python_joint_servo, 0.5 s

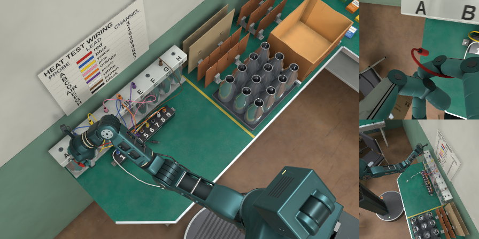R joints -1 57 74 44 -86 142, 693 124 297, 21 27 -94, -55 -76 -34, 12, tips 0 29 104, 6 4 132, -6 4 133. Torso joints 627. Base. Camera 204 224 1505, 21 -33 -92, -84 -54 1
arm.servo_j([-0.015, 0.992, 1.296, 0.763, -1.504, 2.483])
arm.gripper.move(0.012)
arm.move_thumb(0.000, 0.029, 0.104)
arm.move_index(0.006, 0.004, 0.132)
arm.move_middle(-0.006, 0.004, 0.133)
torso.move(0.627)
base.move(0.000, 0.000, 0.000)

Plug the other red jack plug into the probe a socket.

arm.servo_j([-0.021, 1.038, 1.248, 0.819, -1.619, 2.411])
arm.gripper.move(0.000)
arm.move_thumb(0.000, 0.030, 0.105)
arm.move_index(-0.003, -0.002, 0.124)
arm.move_middle(0.003, -0.002, 0.124)
